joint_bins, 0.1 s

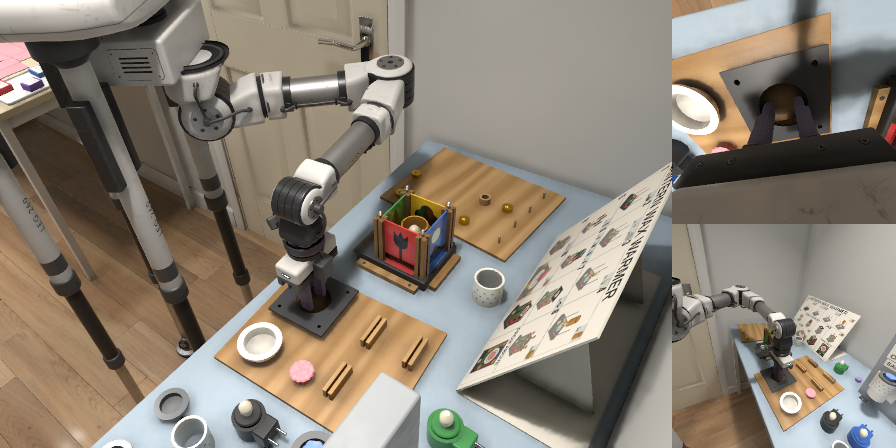R joints -18 91 94 134 92 86 91, 468 -264 32, 0 -1 -100, 46 89 -1, 28. Torso joints 593. Base. Camera 647 -860 754, -15 73 -66, 99 13 -8

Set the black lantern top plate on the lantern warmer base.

128 128 129 128 129 128 128 128 128 128 128 128
